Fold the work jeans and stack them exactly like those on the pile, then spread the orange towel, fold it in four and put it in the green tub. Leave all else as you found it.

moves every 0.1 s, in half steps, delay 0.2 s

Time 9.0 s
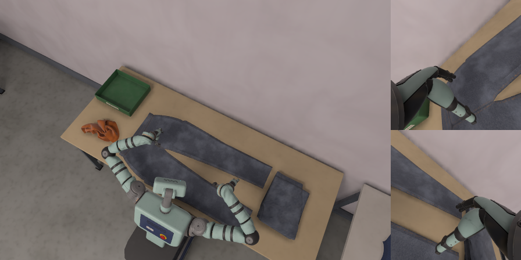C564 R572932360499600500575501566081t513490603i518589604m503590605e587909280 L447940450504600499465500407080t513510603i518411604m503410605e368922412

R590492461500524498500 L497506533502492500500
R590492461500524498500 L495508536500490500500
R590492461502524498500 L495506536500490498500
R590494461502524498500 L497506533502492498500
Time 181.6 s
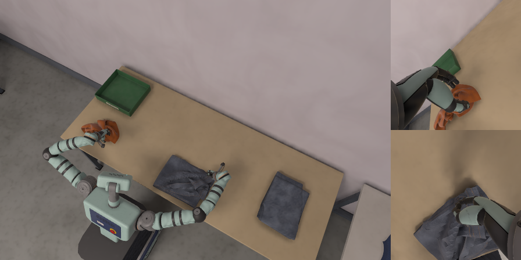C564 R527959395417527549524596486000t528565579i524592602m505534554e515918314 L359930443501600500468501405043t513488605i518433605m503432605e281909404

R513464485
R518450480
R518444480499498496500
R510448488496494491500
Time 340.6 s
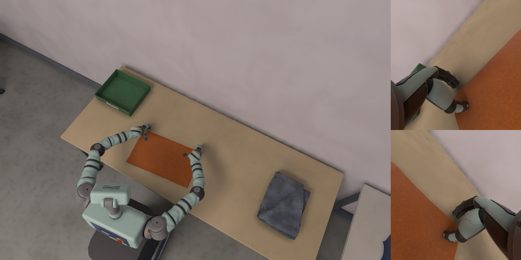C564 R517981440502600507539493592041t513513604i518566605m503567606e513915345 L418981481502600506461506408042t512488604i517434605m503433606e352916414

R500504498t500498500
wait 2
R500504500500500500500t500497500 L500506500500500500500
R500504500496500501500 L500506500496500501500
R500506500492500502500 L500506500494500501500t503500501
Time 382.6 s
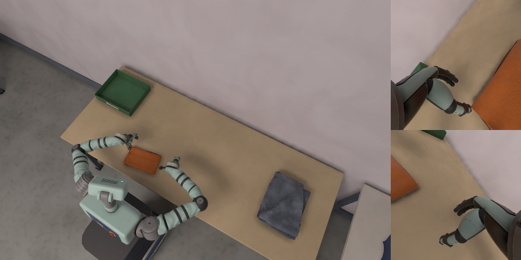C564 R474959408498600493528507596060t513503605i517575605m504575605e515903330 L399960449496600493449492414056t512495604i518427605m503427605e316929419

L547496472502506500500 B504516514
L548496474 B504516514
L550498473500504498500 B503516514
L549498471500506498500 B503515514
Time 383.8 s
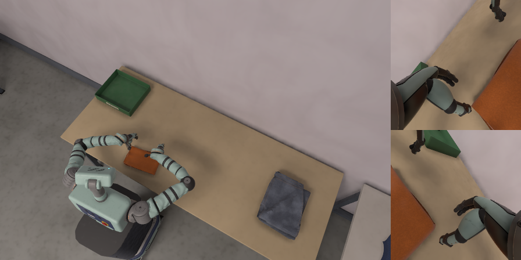C564 R447959430499600493516507598060t513503605i517575605m504575605e497903358 L398960449497600494450493414056t512495604i518427605m503427605e316935431

L523496485500502500500 B501508507
L520496486500502500500 B501507506
L516496489 B501505505
L511498492500502500500 B501503503
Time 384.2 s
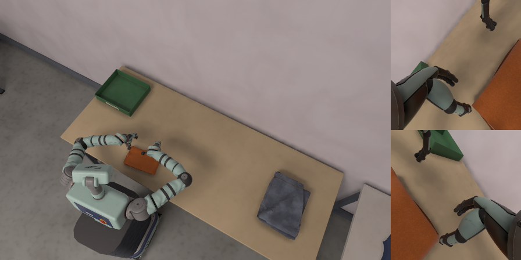C564 R442959434499600493514507599060t513503605i517575605m504575605e493903363 L398959449496600493450493414056t512495604i518427605m503427605e316935432

L507498494 B501502502
hold
hold
hold
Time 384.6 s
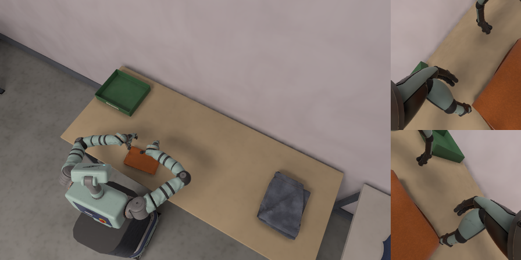C564 R440959436499600493513507599060t513503605i517575605m504575605e492903365 L398960450496600493450492414056t512495604i518427605m503427605e316935433

R497502496498500500500t500502500i500498500m500497500 L499502496498500500500t500496500i500503500m500503500
R495510497496498501500t500504500i500496500m500495500 L501510496496502503500t500495500m500501500
R493520497492498502500i500495500m500495500 L503520495495502505500t501488500i500508500m500504500
R493528497490498502500t500504500 L503526493491502506500t500497500i500502500m500501500
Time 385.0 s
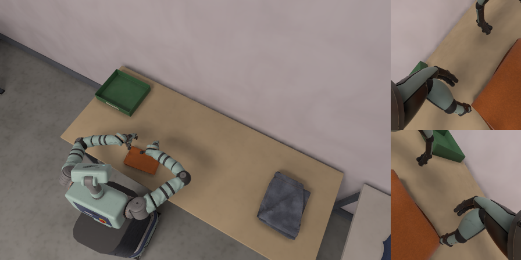C564 R440961435499600492513508599056t513504605i517573605m504573605e492903365 L398961449495600492449491414051t513492604i518429605m503428605e316936433

R491534498488498500500t500500499i501500500m500499500 L502532491489504506500t500502500m500502500
R491538496486496501500t500506500i500496500m500497500 L502536491489506506500i500498500
R491538494490498502500t500501500i500499500m500499500 L500538490493504504500
R493538493494500501500t500505500i500497500m500498500 L500538490496502503500t500501500
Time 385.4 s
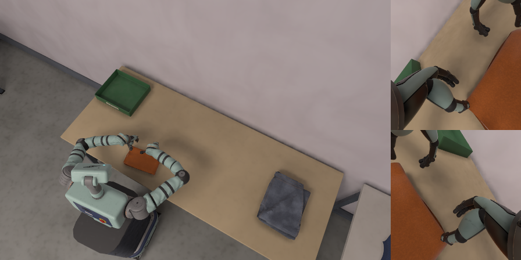C564 R438969435498598482510518598050t513508604i518570605m504570605e489907368 L399969448490598485447482417047t513490604i518431605m503430605e318938432

R494534493t500499500i500501500m500501500 L498534490
R494530493t500499500 L498530492
R495522495 L499522494
R497516496 L499514494
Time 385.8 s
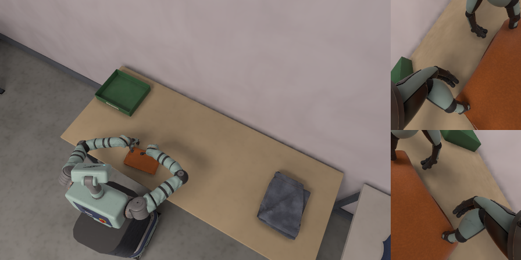C564 R437977434498598479510521597047t513510605i518569605m504569605e487912369 L399977446488598483447479418048t513491604i518431605m503430605e317942429

L499506496
hold
hold
hold
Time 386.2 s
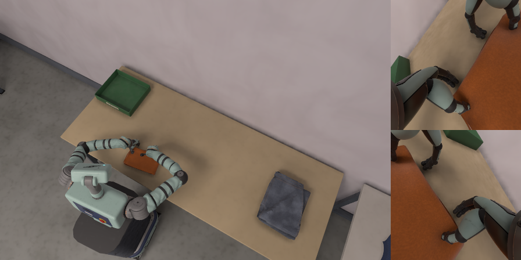C564 R436979433498598479510521597048t513509605i518569605m504570605e487913369 L398979446488598483447479418048t513491604i518431605m503430605e317943428

hold
hold
R498496498 L498498498
hold
R498498498
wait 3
R500500498 L498500498
hold
L499500496
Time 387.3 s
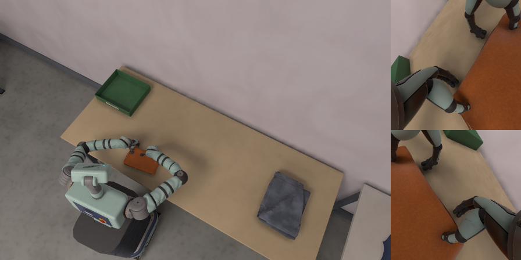C564 R436980433498598479510521597048t513509605i518569605m504570605e487914369 L398980446489598483447479418048t513491604i518431605m503430605e317943428

R497500496 L499502496
hold
hold
R500500498 L498502498
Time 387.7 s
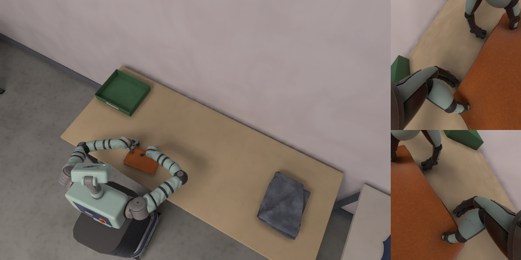C564 R436980433498598479510521597048t513509604i518569605m504570605e487914369 L398980446489598483447480418047t513491604i518431605m503430605e317944428

hold
R500500498
Lt500501500
Li500499500
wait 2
Rt500505500i500495500m500495500 L497502496t500495500i500505500m500505500
R499500496 L497502495
R499498494t500505500i500495500m500495500 L494502493t500495500m500505500
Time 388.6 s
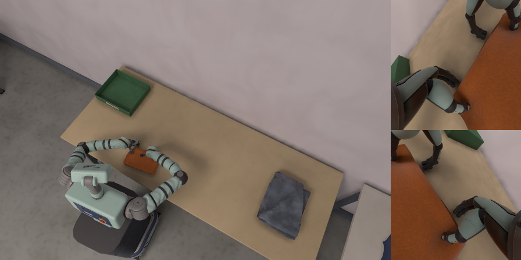C564 R436981433498598479510521597048t513509604i518569605m504569605e487914369 L398980446489598483447480418047t513491604i518431605m503431605e317944428

R499498494t500505500i500495500m500495500 Lt500495500i500505500m500505500
R499498494i500495500m500495500 L497500495t500496500i500504500m500505500
R499498494t500504500i500495500m500495500 L497500495t500496500i500504500m500505500
R499498494t500505500i500495500m500495500 L497500495t500496500i500504500m500505500
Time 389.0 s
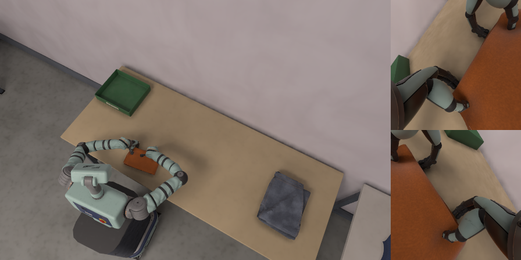C564 R436981432498598479510521597037t513513605i518562605m504562605e487914368 L398980445489598483447480418037t513487604i518437605m504438605e316944428

R499500494i500494500m500495500 L497500495t500496500i500504500m500505500
R499500494t500505500i500494500m500495500 L497500495t500496500i500504500m500505500
R501500494t500505500i500494500m500495500 L495502495t500496500i500504500m500505500
R501500494t500506500i500494500m500495500 L494502493t500495500i500504500m500505500
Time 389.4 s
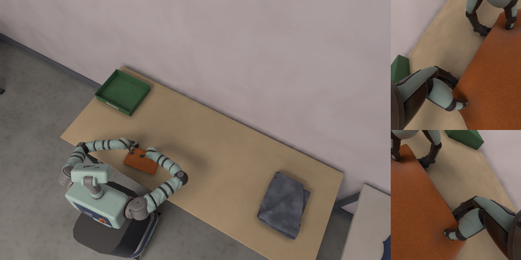C564 R436981431498598479510521597027t512517605i518556606m504556605e488914368 L397980444488598483447479418028t513483604i518442605m504444605e316944428

R498502492t500506500i500493500m500495500 L496502493i500504500m500505500
R498502492t500507500i500493500m500495500 L497502495t499495500i500505500m500505500
Rt500507499i500492499m500494499 L497502495t500495500i500505500m500506500
R501502494t500503499i500490498m500494499 L495502495t500495500i500505500m500506500
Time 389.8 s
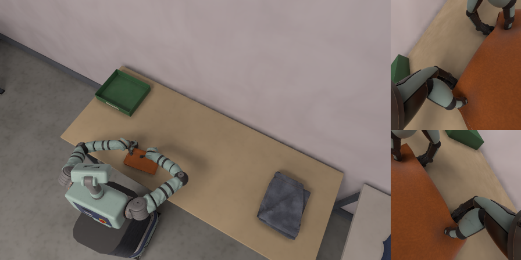C564 R436981430498598479510521597018t513520605i518551606m504551606e488914367 L397980443489598483447479418019t513480604i518446605m504449606e315944427

R500502492t500502499i500491498m500494499 L495502495t500495500i500506500m500507499
Ri500496499m500494500 Lt500494500i500507500m500507499
Rm500494500 L497504496t499499500i500508500m500507499
Rm500494499 Li500509499m500508499
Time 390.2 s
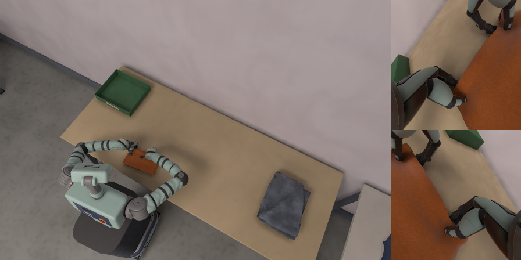C564 R436981429498598479510521597014t514519605i519545606m504546606e488914367 L396980442489598483447479418012t513477605i518450606m503454606e315944427

R499502496i499498499m500493499 L497502496i499509497m500502498
Rt500516496i498490496m500495497 Lt500489497m501505497
Rt501528491i498483492m501492494 L496502499500500500500t502476493i498513495m501508495
Rt502536486i498478489m501489493 Lt503466487i498518491m501512494
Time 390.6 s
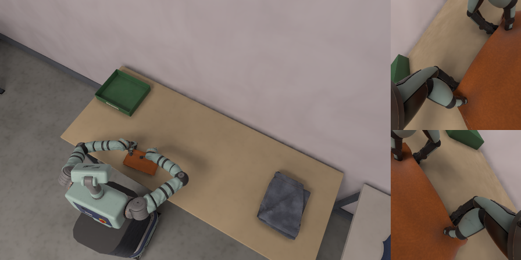C564 R436981429498598479510521597013t514518605i518545606m503542607e488914367 L396980442489598483447479418010t513480605i518458605m503457606e315944427

Rm500490494 Lt504464484i498520489m501512493
Rm500491495 Lt504465485
Rt502534486i498481490m500490495
Rt502534485i498480489
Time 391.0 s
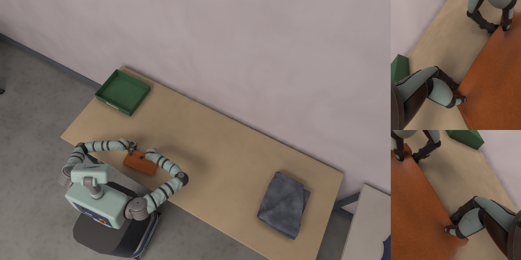C564 R435981429498598479510521597006t514522605i517540605m505541605e488914367 L396980442489598482447479418004t513476605i517460605m503459605e315944427

Rm501488494 Lt504466484m502512493
Rt502535485 Lm502513493
R502500498i497479489 L498498500i497520489
R502494498 L498494500
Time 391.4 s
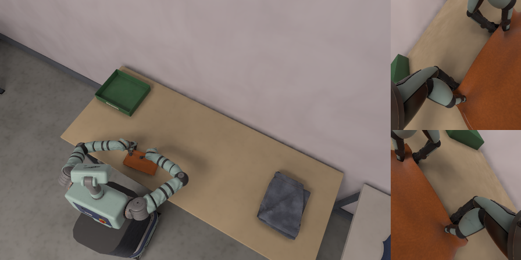C564 R435981429498598479510521597005t514522605i517540605m503540605e488914367 L396980442489598482447479418003t513475605i518459605m503459606e315944427

R500488498t502536484i497479488m502488493 L498488500t504466485
R499480496 L498478498
R499472496m502489494 L497470496
R499464496t503536484 L497466496t504465484i497521488
